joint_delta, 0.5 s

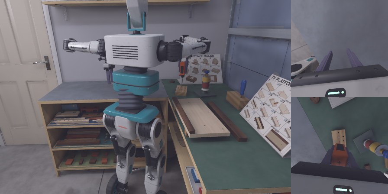R joints 90 21 -84 65 -91 96 45, 571 -141 186, -2 0 -100, -2 -100 0, 42. L joints 68 97 -82 126 84 -78 -44, 297 420 97, 0 0 -100, 96 27 0, 60. Torso joints 389. Base. Camera -904 -582 542, 82 45 -36, 47 -88 -2

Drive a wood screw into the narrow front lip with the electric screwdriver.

R540496516492520542499490 L500501500501500501500500 B500500500
